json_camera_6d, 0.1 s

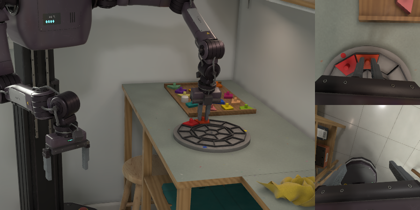R -270 195 1407, -3 94 33, -79 18 -59, 110. L 179 47 1843, -6 87 48, 99 -2 16, 17. Base. Camera 1465, 3 -94 -33
{"right": {"position": [-0.270, 0.195, 1.407], "rotation": [0.615, 0.277, -0.738, -0.788, 0.178, -0.589], "gripper": 0.110}, "left": {"position": [0.179, 0.047, 1.843], "rotation": [-0.151, -0.487, 0.860, 0.987, -0.022, 0.161], "gripper": 0.017}, "base": [0.000, 0.000, 0.000]}

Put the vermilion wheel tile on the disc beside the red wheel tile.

{"right": {"position": [-0.270, 0.195, 1.407], "rotation": [0.615, 0.277, -0.739, -0.788, 0.179, -0.589], "gripper": 0.110}, "left": {"position": [0.179, 0.048, 1.844], "rotation": [-0.152, -0.489, 0.859, 0.987, -0.022, 0.162], "gripper": 0.028}, "base": [0.000, 0.000, 0.000]}
